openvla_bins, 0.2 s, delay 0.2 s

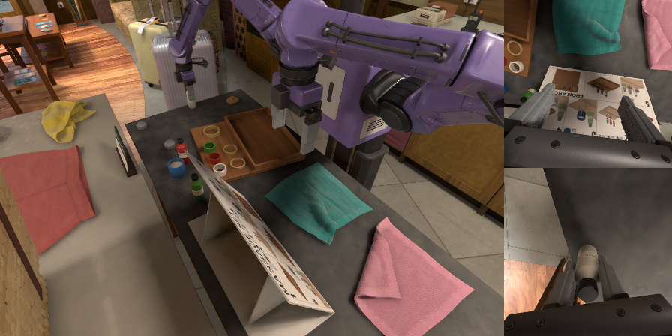R -278 -326 1261, 3 73 68, 49 58 -65, 32. L 85 -72 590, 2 73 68, 49 58 -65, 94. Base. Camera 673, -2 -73 -68

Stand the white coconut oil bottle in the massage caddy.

138 139 100 128 128 128 80 128 128 128 128 128 128 255 128 128 128
